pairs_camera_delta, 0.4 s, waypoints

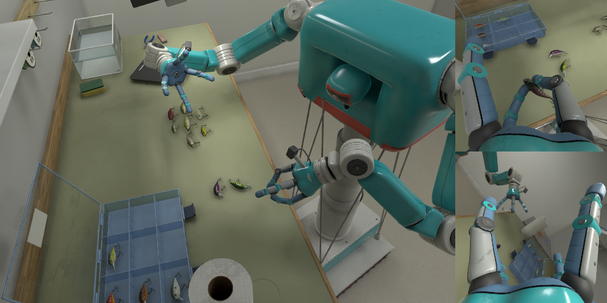R -108 -187 948, 57 55 -60, -82 36 -44, 126, tips 0 -72 124, 93 0 111, 0 73 123, -90 0 114. L 113 98 834, -78 39 50, -33 -92 19, 11, tips 0 11 123, 87 0 115, 0 -14 123, -87 0 115. Camera 801, -7 -70 -71

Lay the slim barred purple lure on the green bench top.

R: position x=+0 y=+0 z=+0 thumb thumb_x=+0 thumb_y=+0 thumb_z=+0 index index_x=+2 index_y=+0 index_z=-2 middle middle_x=+0 middle_y=-1 middle_z=+0 ring ring_x=-4 ring_y=+0 ring_z=-4 | L: position x=-1 y=+33 z=+19 rotation rx=+6.9 ry=+1.1 rz=-15.8 grip=-11 thumb thumb_x=+0 thumb_y=-4 thumb_z=-2 index index_x=+0 index_y=+0 index_z=+0 middle middle_x=+0 middle_y=+7 middle_z=-2 ring ring_x=+0 ring_y=+0 ring_z=+0
